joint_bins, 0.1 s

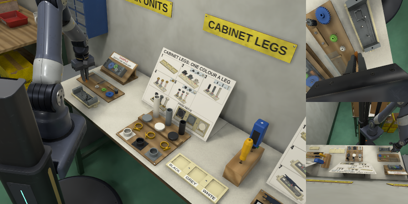R joints 0 37 100 0 43 134, 462 -2 76, 0 0 -100, -72 69 0, 9. Torso joints 502. Base. Camera -692 -472 877, 78 7 -62, 12 -99 4

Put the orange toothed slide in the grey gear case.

129 120 143 129 122 121 1 128 128 128 128
